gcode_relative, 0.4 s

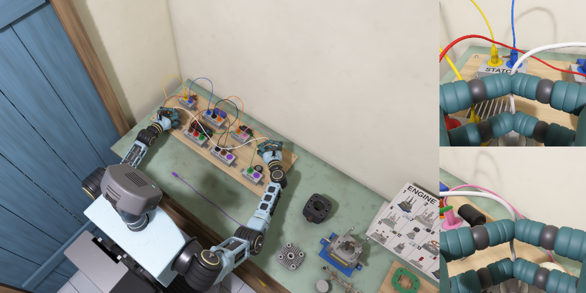R 720 -64 101, 69 69 -20, 71 -71 1, 0, tips 19 -4 110, 19 7 110, -19 6 110, -19 -5 110. L 593 406 106, 97 13 -20, 13 -99 0, 0, tips 19 4 110, 19 -7 110, -19 -5 111, -19 5 111. Base. Camera -46 -428 1408, 40 34 -85, 61 -79 -3

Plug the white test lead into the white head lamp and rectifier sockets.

T1 M100 (thumb) 0.0 1.6 -1.8
T1 M100 (index) 0.0 -1.0 -1.4
T1 M100 (middle) 0.0 -1.5 -1.8
T1 M100 (ring) 0.0 1.8 -2.0
T2 M100 (thumb) 0.0 -2.1 -2.2
T2 M100 (index) 0.0 1.6 -3.6
T2 M100 (middle) 0.0 1.6 -3.6
T2 M100 (ring) 0.0 -1.6 -4.5
